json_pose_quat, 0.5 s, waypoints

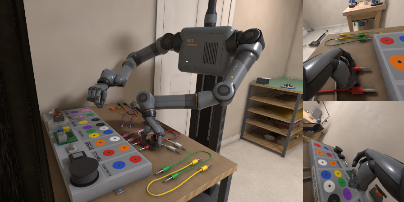R 594 -277 138, 44 24 -86, 77 39 51, 9, tips 17 28 108, 26 64 109, 6 44 75, -13 40 67. L 534 -22 -3, 42 -7 -91, 8 -99 11, 0, tips 18 -33 106, 25 -56 107, 6 -44 70, -13 -40 62. Base. Camera 1086 384 408, -78 -56 -28, -60 80 4
{"right": {"position": [0.594, -0.277, 0.138], "rotation": [0.130, 0.503, 0.823, 0.228], "gripper": 0.009, "thumb": [0.017, 0.028, 0.108], "index": [0.026, 0.064, 0.109], "middle": [0.006, 0.044, 0.075], "ring": [-0.013, 0.040, 0.067]}, "left": {"position": [0.534, -0.022, -0.003], "rotation": [0.045, 0.975, 0.053, 0.211], "gripper": 0.000, "thumb": [0.018, -0.033, 0.106], "index": [0.025, -0.056, 0.107], "middle": [0.006, -0.044, 0.070], "ring": [-0.013, -0.040, 0.062]}, "base": [0.000, 0.000, 0.000]}

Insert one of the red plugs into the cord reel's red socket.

{"right": {"position": [0.596, -0.277, 0.137], "thumb": [0.017, 0.029, 0.107], "index": [0.025, 0.064, 0.109], "middle": [0.006, 0.044, 0.074]}, "left": {"position": [0.534, -0.021, 0.007], "rotation": [0.040, 0.975, 0.054, 0.210], "thumb": [0.020, -0.048, 0.099], "index": [0.024, -0.041, 0.099], "middle": [0.006, -0.044, 0.066], "ring": [-0.013, -0.040, 0.058]}}
